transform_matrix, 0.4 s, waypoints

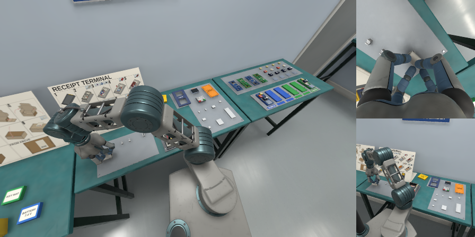R 253 510 45, 0 1 -100, -33 94 0, 36, tips 0 -28 157, 10 0 151, 0 28 157, -11 0 151. Base. Camera 13 159 636, 59 -4 -81, -6 -100 0
matrix: -0.944 -0.330 0.002 0.253 -0.330 0.944 0.005 0.510 -0.004 0.005 -1.000 0.045; gripper: 0.036; thumb: 0.000 -0.028 0.157; index: 0.010 0.000 0.151; middle: 0.000 0.028 0.157; ring: -0.011 0.000 0.151
base: 0.000 0.000 0.000

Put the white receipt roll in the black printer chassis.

matrix: -0.944 -0.330 0.002 0.258 -0.330 0.944 0.003 0.504 -0.003 0.002 -1.000 0.091; gripper: 0.021; thumb: 0.000 -0.018 0.153; middle: 0.000 0.012 0.150; ring: -0.010 0.000 0.150
